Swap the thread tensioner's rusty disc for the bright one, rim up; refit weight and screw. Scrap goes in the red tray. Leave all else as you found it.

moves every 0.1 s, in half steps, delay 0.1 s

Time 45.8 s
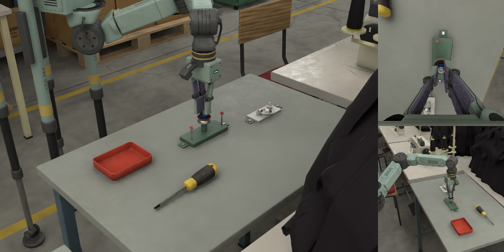C530 R510661547500600500421500561012e499607636

R500500500500384500500e497494500
R500500500500384500500e503506500
R500500500500384500500
R500500500500384500500e500500500
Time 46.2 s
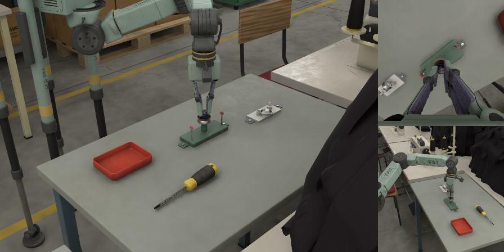C530 R510661547500600500401500483012e499606636

R500500500500382500500e501506501
R500500500500382500500
R500500500500384500500e500500500
R500500500500382500500e501504501
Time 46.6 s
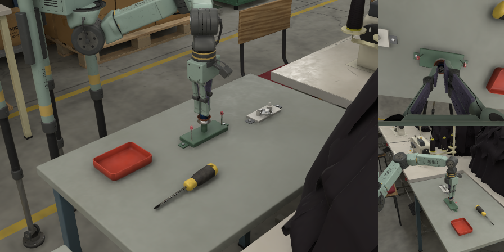C530 R509660547500600500446500416012e499606636

R500500500500384500500
R500500500500380500500e501504499
R501500499500382500500
R501500499500384500500e501502499
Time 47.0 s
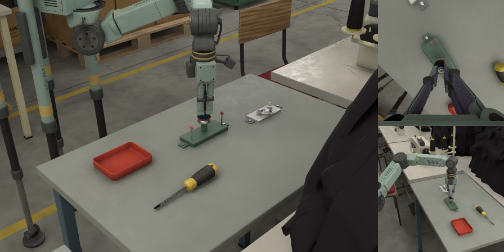C530 R509660547500600500527500404012e499606637

R501500499501384499500e501504499
R501500499500394500500
R501500499500414500500
R501500499500442500510
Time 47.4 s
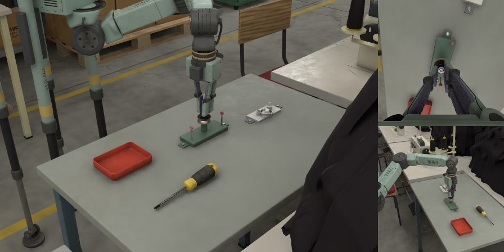C530 R509660547499600500586500450012e499607637

R501500499500472500509
hold
hold
R499500501501514499500
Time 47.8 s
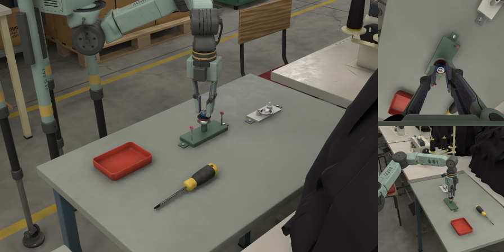C530 R509660547499600500594501467021e498605636

R499500501501538499500
R500500500500566500500
R500500500499592501500
R500502500500608500500e511530500
